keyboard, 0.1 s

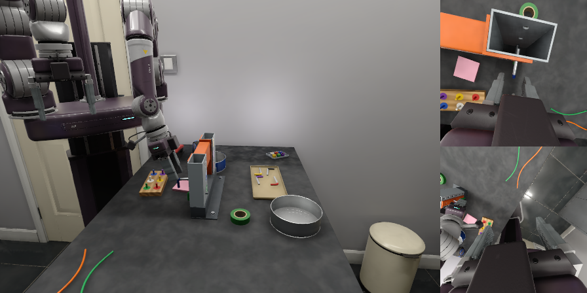R -365 132 604, 0 100 0, -83 0 -57, 94. L -145 357 723, 32 95 -4, -10 0 -99, 40. Base. Camera 501, 0 35 94, 100 1 0

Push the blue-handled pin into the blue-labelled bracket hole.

L> d1 f6
